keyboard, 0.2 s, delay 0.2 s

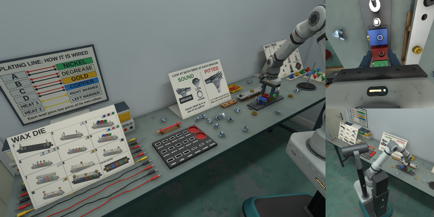R 642 611 1063, 0 100 0, -47 0 88, 47. Base. Camera 670, -5 53 85, 100 9 0

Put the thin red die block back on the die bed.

> d2 w1 x7
